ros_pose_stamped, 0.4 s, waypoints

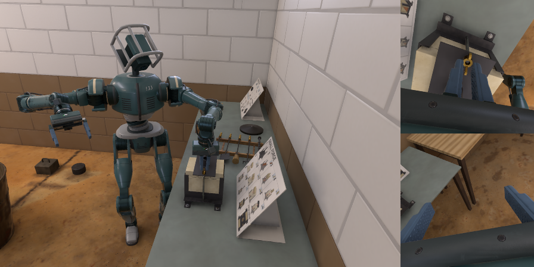R 486 -273 349, 79 30 -54, 36 -93 0, 110. L 595 245 210, -3 -1 -100, -23 -97 2, 14. Base. Camera 1485 -29 826, -86 24 -44, 26 97 2
right_pose: {position: {x: 0.4855, y: -0.2732, z: 0.3490}, orientation: {x: -0.862, y: -0.159, z: -0.473, w: 0.087}}
right_gripper: {position: 0.1100}
left_pose: {position: {x: 0.5949, y: 0.2453, z: 0.2095}, orientation: {x: 0.993, y: -0.117, z: -0.012, w: 0.006}}
left_gripper: {position: 0.0140}
base: {forward: 0.0000, left: 0.0000, turn_left: 0.000}

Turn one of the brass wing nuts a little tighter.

right_pose: {position: {x: 0.4856, y: -0.2732, z: 0.3496}, orientation: {x: -0.864, y: -0.160, z: -0.469, w: 0.086}}
left_pose: {position: {x: 0.5963, y: 0.2449, z: 0.2015}, orientation: {x: 0.993, y: -0.114, z: -0.011, w: 0.006}}
base: {forward: 0.0001, left: 0.0000, turn_left: 0.000}
